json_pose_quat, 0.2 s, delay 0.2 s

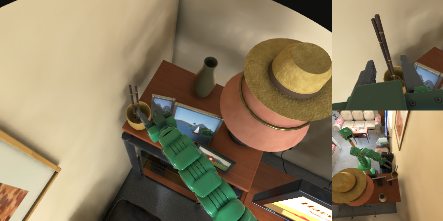R 598 -420 314, 81 -48 -34, -51 -86 -2, 48. Camera 401 -91 1193, 14 -37 -92, -89 -45 4
{"arm": {"position": [0.598, -0.420, 0.314], "rotation": [0.143, 0.788, -0.226, 0.555], "gripper": 0.048}}

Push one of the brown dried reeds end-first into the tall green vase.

{"arm": {"position": [0.600, -0.425, 0.315], "rotation": [0.152, 0.783, -0.212, 0.565]}}
